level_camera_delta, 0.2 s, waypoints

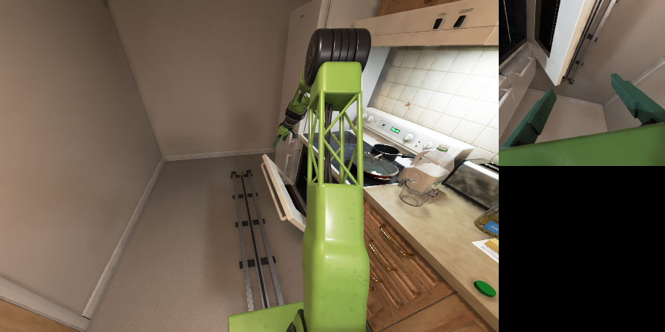R 194 496 960, -22 93 29, -68 7 -73, 100. Base. Head -9 35. Camera 1566, 0 58 81, 100 0 0

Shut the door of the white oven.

R490540500509495495488 B500500500 E497501
